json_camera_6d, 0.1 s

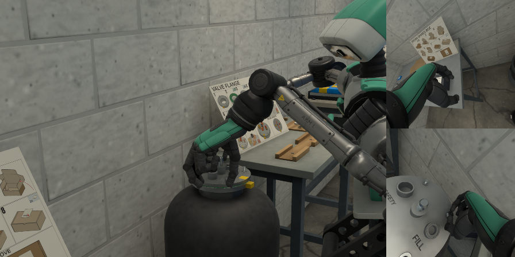R 76 122 1609, 4 97 25, -99 0 15, 4, tips 17 34 106, 18 62 108, 7 43 70, -9 40 62, -21 40 56. L 43 104 909, 3 96 26, 99 1 -17, 44, tips 15 -17 125, 24 -76 125, 6 -77 125, -10 -40 66, -22 -39 60. Base. Camera 567, -3 -97 -26
{"right": {"position": [0.076, 0.122, 1.609], "rotation": [-0.148, 0.255, -0.956, -0.988, -0.001, 0.153], "gripper": 0.004, "thumb": [0.017, 0.034, 0.106], "index": [0.018, 0.062, 0.108], "middle": [0.007, 0.043, 0.070], "ring": [-0.009, 0.040, 0.062], "little": [-0.021, 0.040, 0.056]}, "left": {"position": [0.043, 0.104, 0.909], "rotation": [0.164, -0.264, 0.950, 0.986, 0.011, -0.167], "gripper": 0.044, "thumb": [0.015, -0.017, 0.125], "index": [0.024, -0.076, 0.125], "middle": [0.006, -0.077, 0.125], "ring": [-0.010, -0.040, 0.066], "little": [-0.022, -0.039, 0.060]}, "base": [0.000, 0.000, 0.000]}

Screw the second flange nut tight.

{"right": {"position": [0.077, 0.123, 1.609], "rotation": [-0.545, 0.228, -0.807, -0.838, -0.107, 0.535], "gripper": 0.000, "thumb": [0.018, 0.039, 0.103], "index": [0.019, 0.055, 0.104], "middle": [0.007, 0.043, 0.067], "ring": [-0.009, 0.040, 0.059], "little": [-0.021, 0.039, 0.055]}, "left": {"position": [0.043, 0.105, 0.909], "rotation": [0.164, -0.265, 0.950, 0.986, 0.010, -0.168], "gripper": 0.044, "thumb": [0.015, -0.017, 0.125], "index": [0.024, -0.076, 0.125], "middle": [0.006, -0.077, 0.125], "ring": [-0.010, -0.040, 0.067], "little": [-0.021, -0.040, 0.059]}, "base": [0.000, 0.000, 0.000]}
